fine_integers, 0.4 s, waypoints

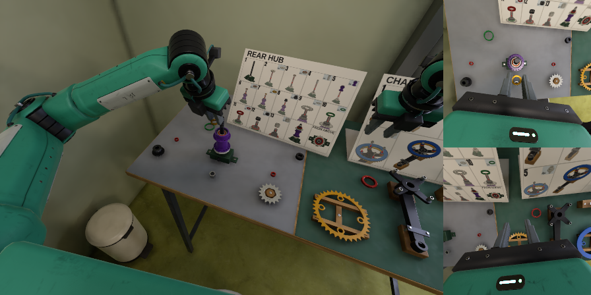R 584 -302 218, 33 -4 -94, -10 -100 1, 33. L 559 124 211, 34 -14 -93, -39 -92 0, 21. Base. Camera 133 16 558, 67 14 -73, 20 -98 0
58353,-30248,21802,30699,-1480,5233,3305,55860,12352,21096,29537,-5970,5675,2133,0,0,0

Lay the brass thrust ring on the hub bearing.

58431,-30355,21730,30703,-1481,5227,3305,57725,12098,21213,29530,-6072,5628,0,-24,-50,2
